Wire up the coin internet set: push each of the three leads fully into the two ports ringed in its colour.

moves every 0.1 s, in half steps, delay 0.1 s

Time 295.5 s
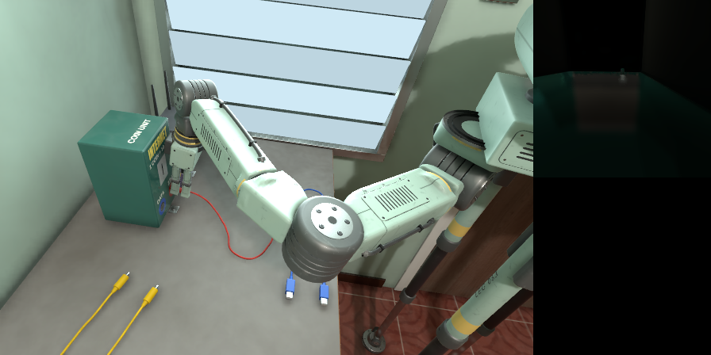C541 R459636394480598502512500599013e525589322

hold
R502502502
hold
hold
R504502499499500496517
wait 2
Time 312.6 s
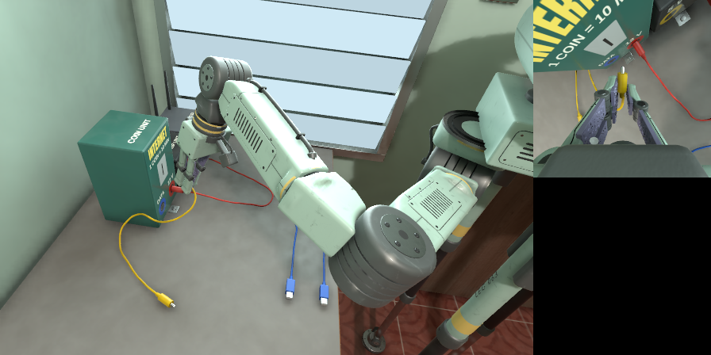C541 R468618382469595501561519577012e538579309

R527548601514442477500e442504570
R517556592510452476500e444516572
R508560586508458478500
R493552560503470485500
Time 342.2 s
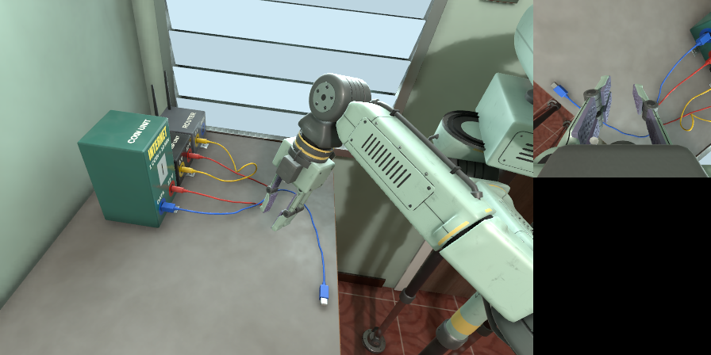C541 R515613355471595493428483568033e580575287

R592468446497432486500e576448506
R588460447488440482500e564436516
R579460453484450481500e544444518
R560470464485462485500e518472511
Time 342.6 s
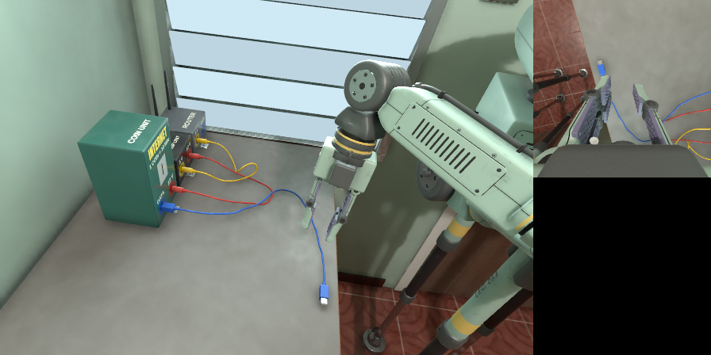C541 R534606344486597479405493529033e596565287

R538482475490474490500e502496502
R516494489
R504498497
hold
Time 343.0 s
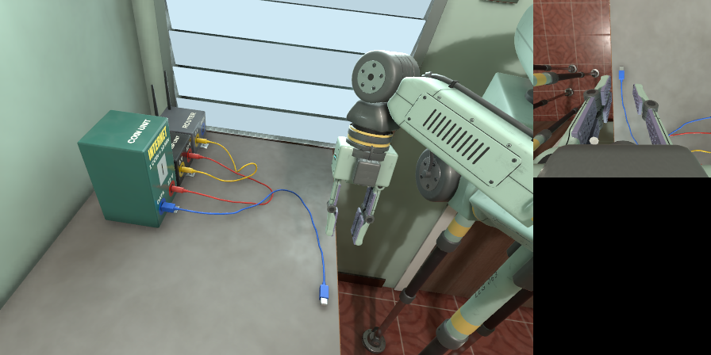C541 R540603340495596472401499515033e599563288

hold
R500504500
R500514500e498512500
R500530500e498526500
R500542500e498538500
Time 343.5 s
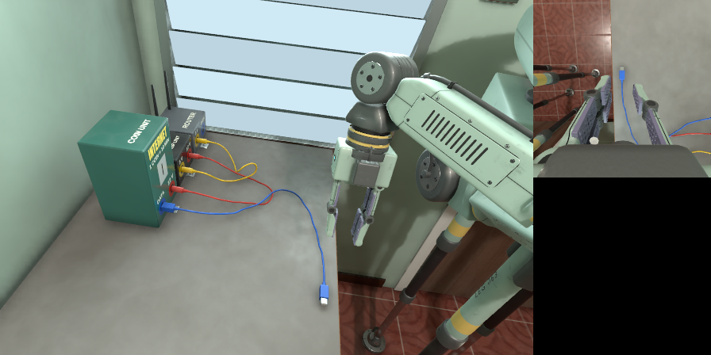C541 R541604340495596472401500515033e599563288

R500546500e498542500
R500544500e498540500
R500538500e498536500
R500534500e498532502
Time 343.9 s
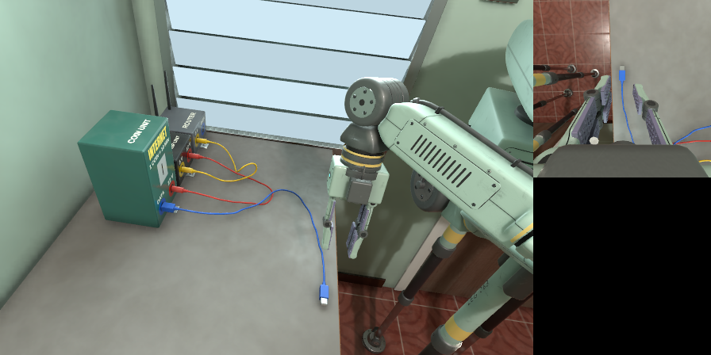C541 R540613340495596472401500515033e599572288

R500532500e498534502
R500532500e498534502
R500534500e498534502
R500534500e500534502
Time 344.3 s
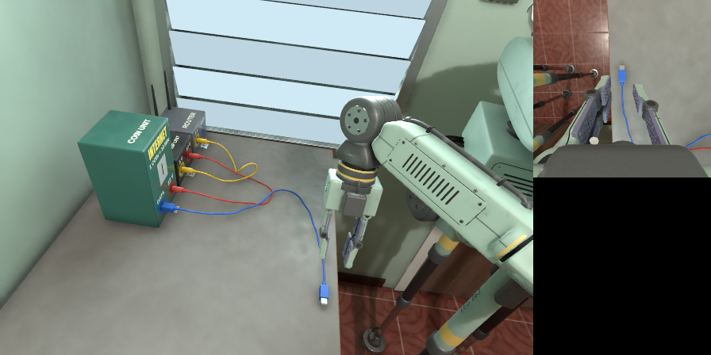C541 R540620340495596472401500515033e599579288

R500538500e500538502
R500540500e498540500
R500536498e498536500
R500530500e498530502
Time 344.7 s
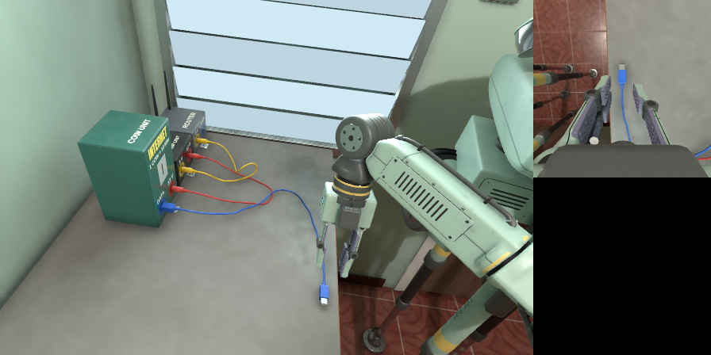C541 R540628340495596472401500515033e599587288

R500520500e501528504
Re499516504
hold
hold
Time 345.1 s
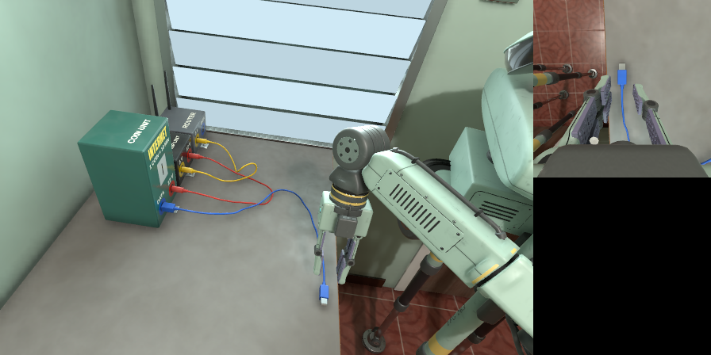C541 R540632340495596472401500515033e599592288

hold
hold
R500516498e513490506
R502532498
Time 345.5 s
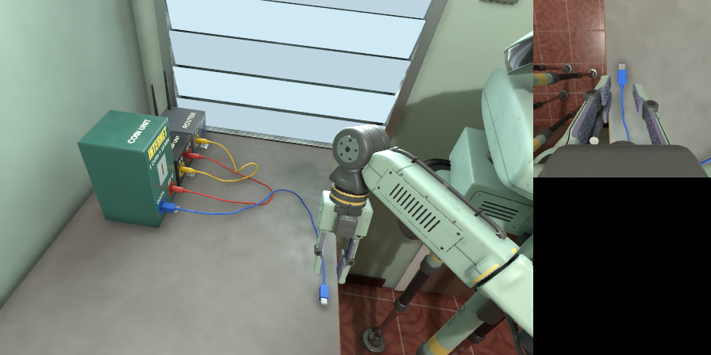C541 R540632340495596472401500515033e599592288

R501542496498500500500
R500542498
R500536500e504502499
R500526500e509490504
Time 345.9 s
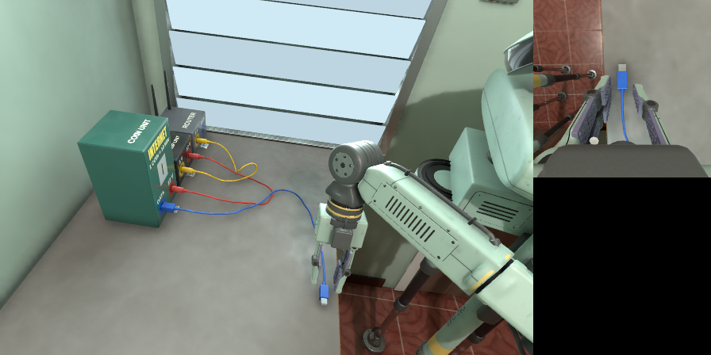C541 R540641339495596471401500515033e600593288

R500514498e509490504
hold
hold
R500504500500500500467
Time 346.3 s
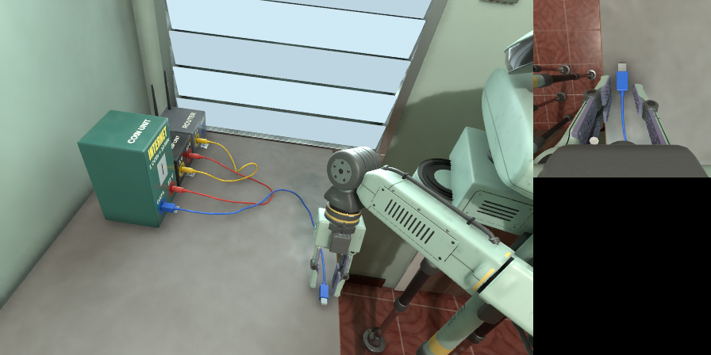C541 R540643339495596471401500515033e602591288

hold
hold
R498502500
hold
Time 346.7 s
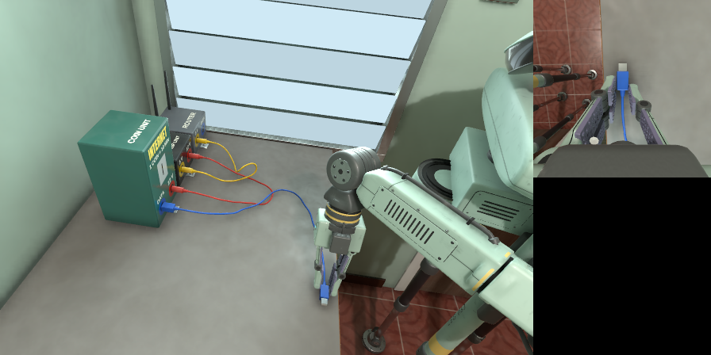C541 R540643339496596471401500515017e602591288

R500502500
hold
hold
hold
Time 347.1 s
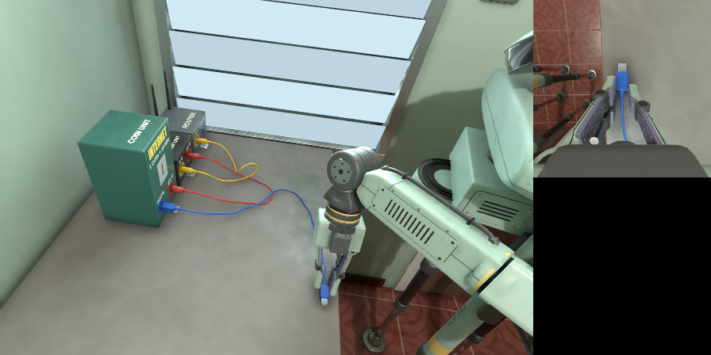C541 R540643339496596471401500515016e602591288

hold
R500488500e491514496
R498470502502502500500e487510498
R493452518504510499500
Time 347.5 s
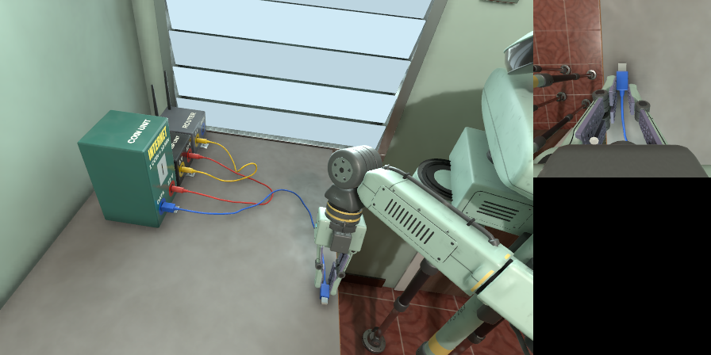C541 R540642339495596471401500515016e601592288

R485438539506520501500
R474434570514528508500
R466440590519532513500
R462446603521534514500
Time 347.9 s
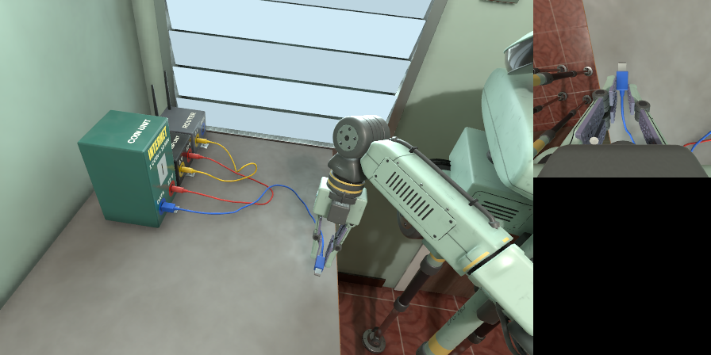C541 R537629350488597479405495530016e595590289

R459452609519534515500e414492518
R456458614517540513500e401492527
R452466615512544512500e393494536
R448474615508552511500e381500547
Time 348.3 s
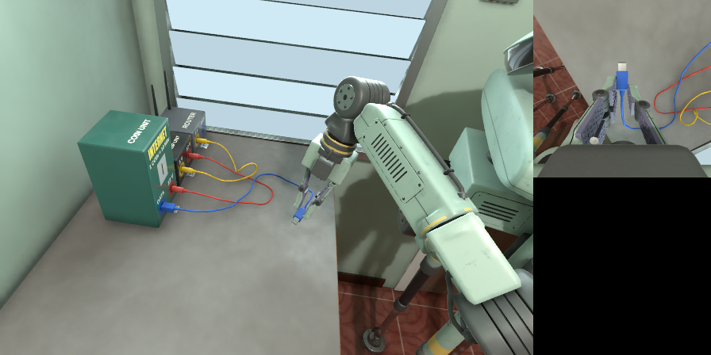C541 R528619372476597496417482553016e577587294

R446484616501556508500e368512557
R444494614497560507500e377508570
R443502610493560505500e398500576
R439506611491560506500e410496582
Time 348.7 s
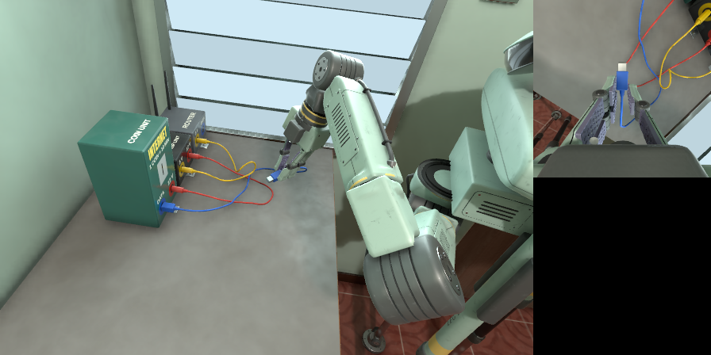C541 R517616396472596506445479581016e552587306

R437512609491556506500e417498587
R435520608489548506500e426498591
R434526604489542506500e434498594
R434532602487536507500e441502597
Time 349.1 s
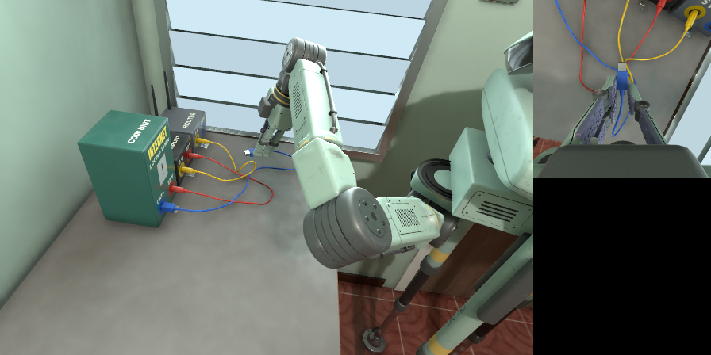C541 R504619419473596509480485597016e534586324

R433536598487532507500e445510598
R433538598487528507500e441536607
R433540598489524504500
R439542597491520504500
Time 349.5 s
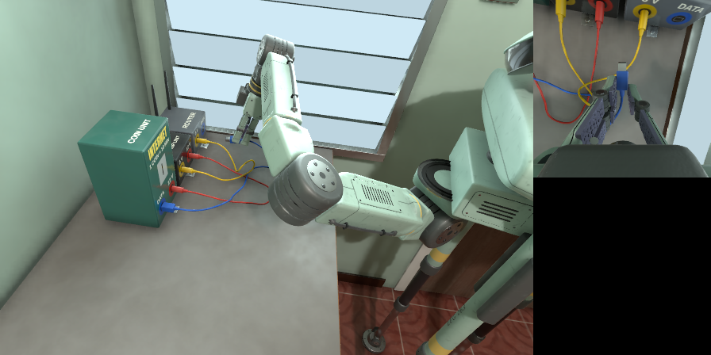C541 R489628442472596505504496600016e519591352

R446540594491516504500
R458534579494510503500
R471528560498506502500
R478516535
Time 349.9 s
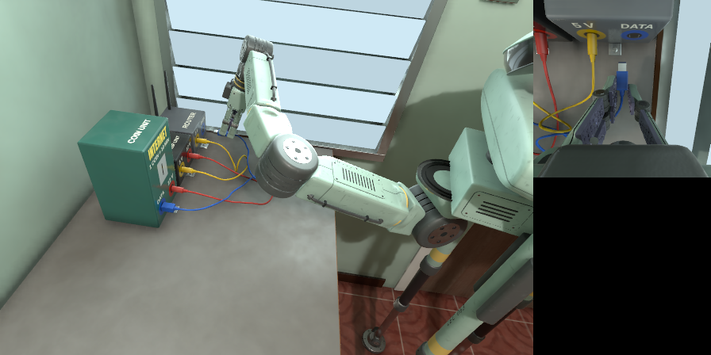C541 R481634457472596503512500599016e516594367

R480508514
R484502501
R490500500
hold
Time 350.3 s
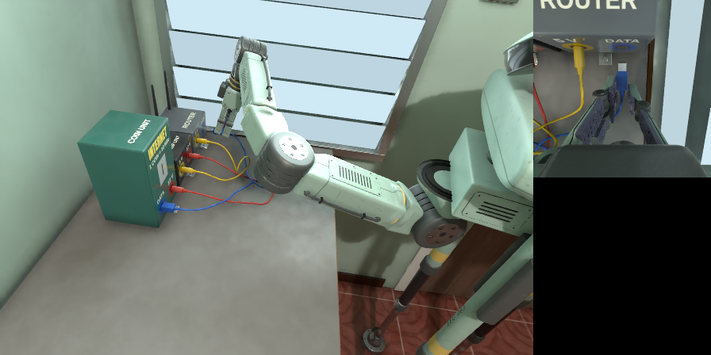C541 R477635461471596504513500599016e515596372

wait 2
R498500498
R494500501500498500500e502492502
R490498502
R488498502
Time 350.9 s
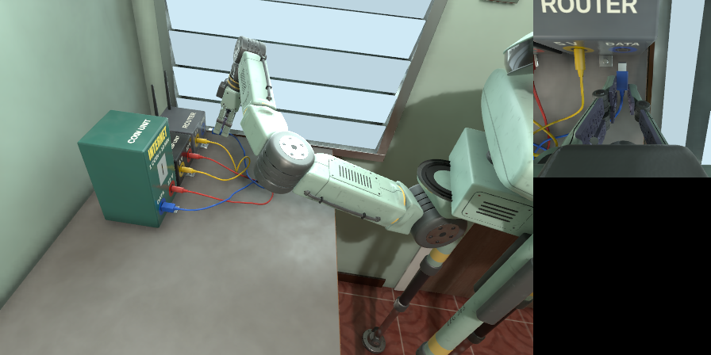C541 R476635461471596504513500599016e515596372

R488500500
R488502502
R488500502
R488500502
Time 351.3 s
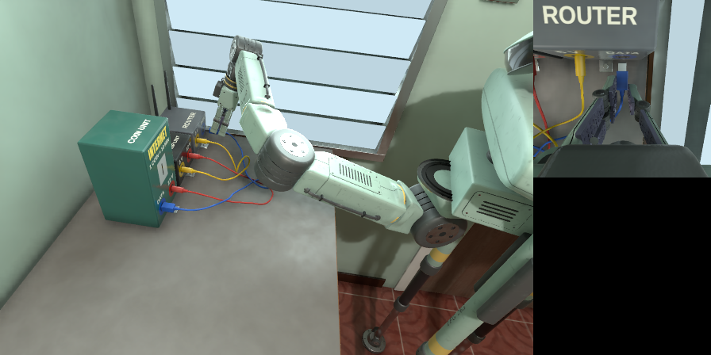C541 R474635461471596504512500599016e515596374

R488500500
R488500500
R488500502
R486500503500500502500
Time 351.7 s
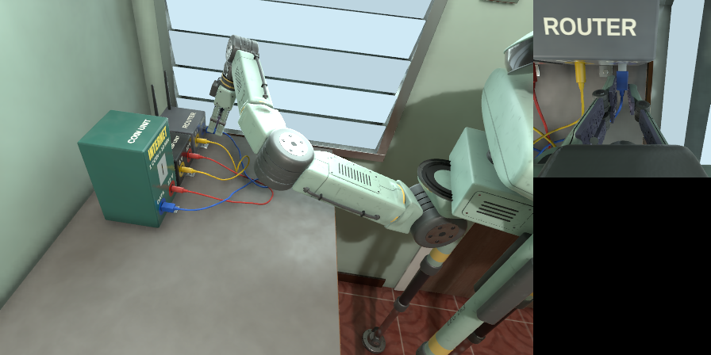C541 R472635461472596504512500599016e515596375

R484500503501500504500
R484500501
R482502501
R480502502501500506500
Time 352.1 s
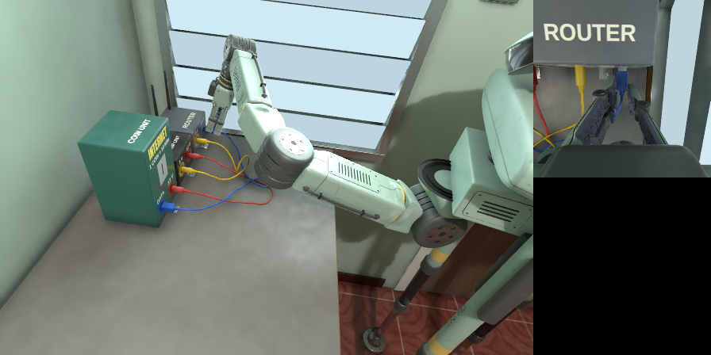C541 R470635462472596503512500599016e515596376

R478502502
R476502502
R476504502
R476504502503500507500
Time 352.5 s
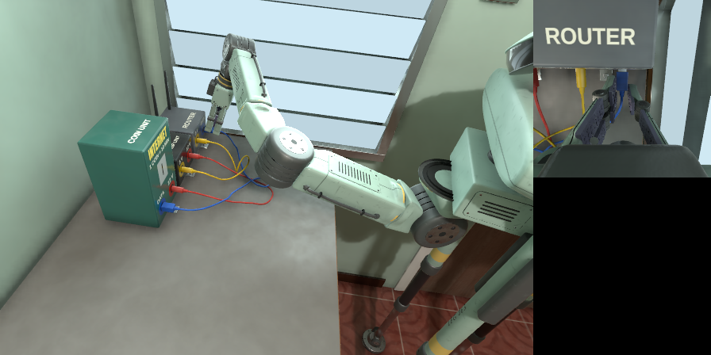C541 R469635462472596503512501599016e515597377

R478504502
R476504502
R474504503
R472504503
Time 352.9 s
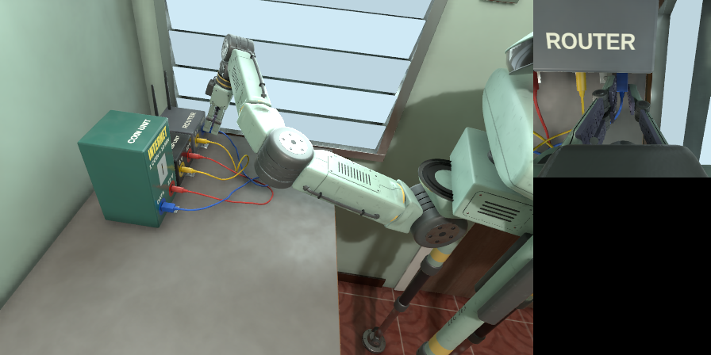C541 R468635462471596503512500599016e515597377

R472504503
R498504500500500500500
R498504500501500504500
hold
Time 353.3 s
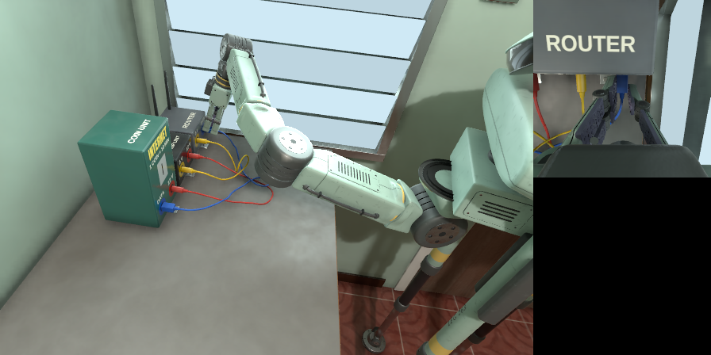C541 R468635462472596503512501599016e515597377

hold
hold
hold
R498502498503500504500
R500502498
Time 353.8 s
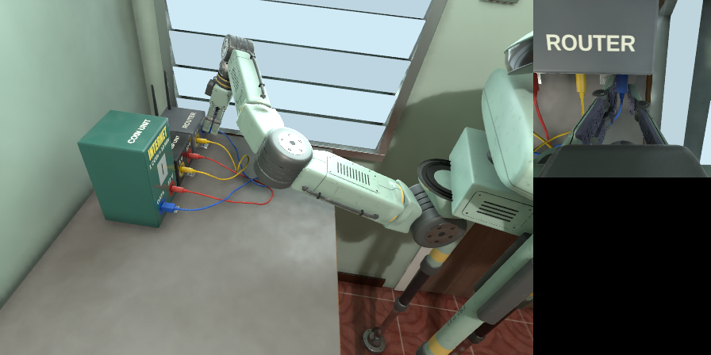C541 R468635462470595503512501599016e514597377

R502502500
hold
hold
R500502500498500500517
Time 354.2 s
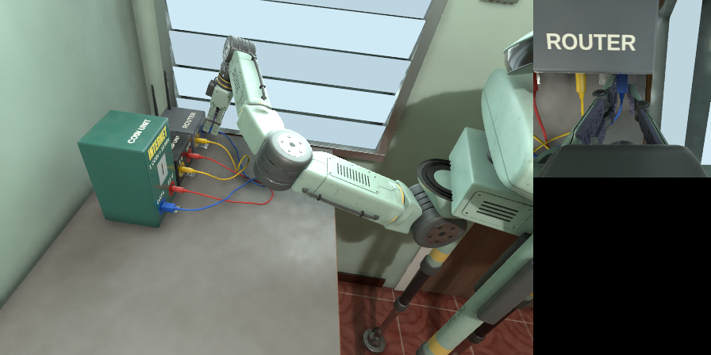C541 R468635462469595504512500599016e514597375

hold
hold
hold
hold
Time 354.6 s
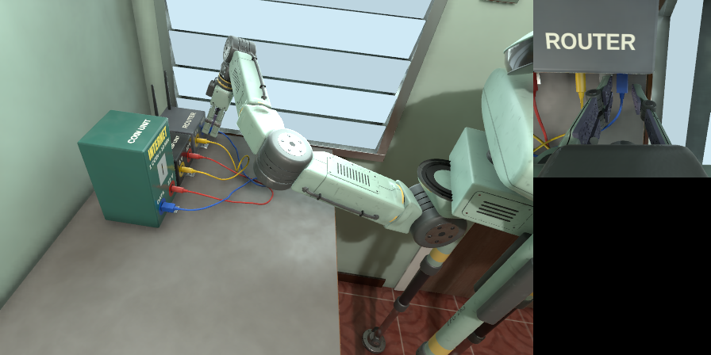C541 R468636462469595503512501599033e514597376

hold
R504488499
R510470498
R519454494502500500506
R531448490504502499500e511470482
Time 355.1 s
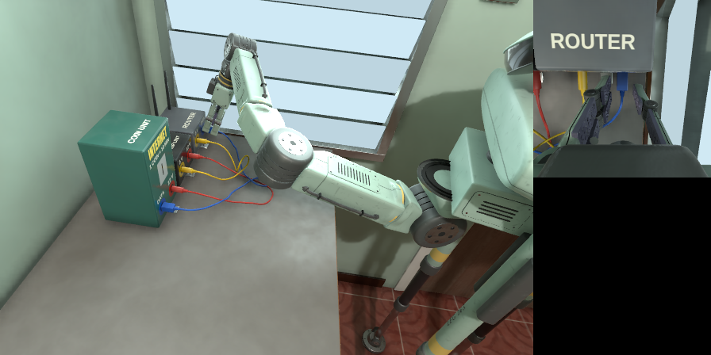C541 R470632462469595503512500599033e515595375

R547442481506502499524
R560440471509502496500
R564444462513502495536
R565448455515502495500e513486428
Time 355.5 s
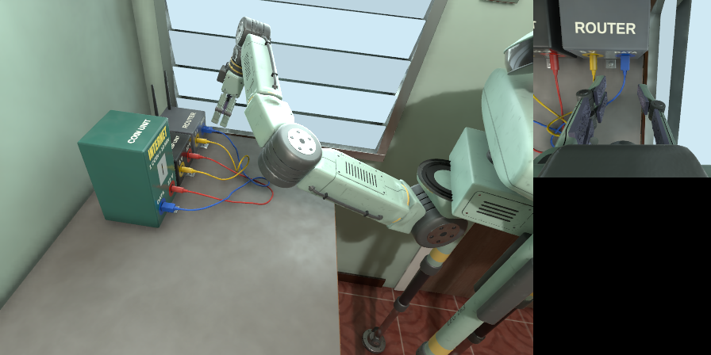C541 R478621458470595508513496599051e517590369

R558456461513502495531
R547466469509502496500
R531480480506502497500
R513492492
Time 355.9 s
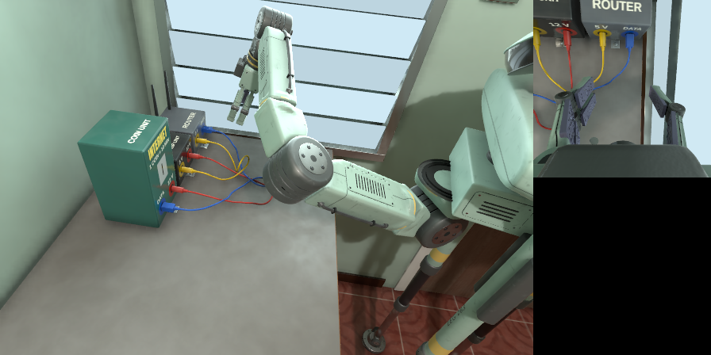C541 R490611450472594518514486598086e519588356

R502498498
hold
hold
hold
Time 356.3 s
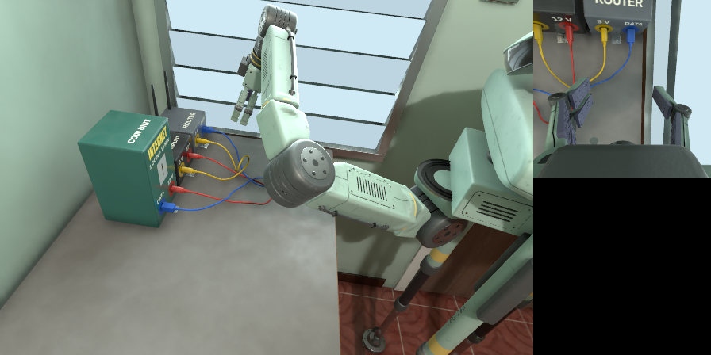C541 R492610449473594519515485598090e520588355

hold
hold
hold
hold
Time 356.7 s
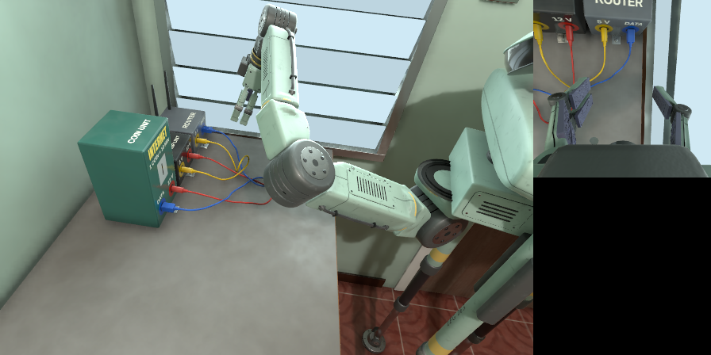C541 R492610449473594519515485598090e520588355

hold
hold
hold
hold
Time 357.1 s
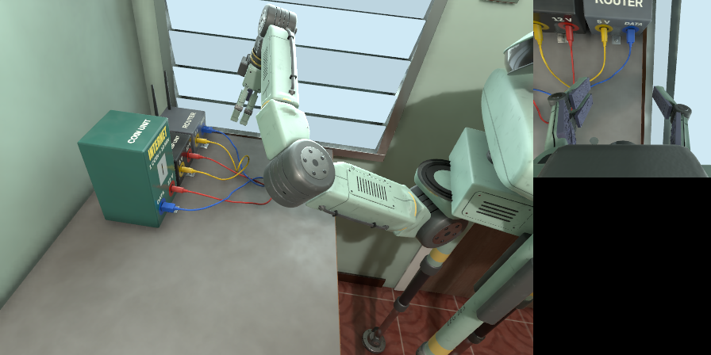C541 R492610449473594519515485598090e520588355

done
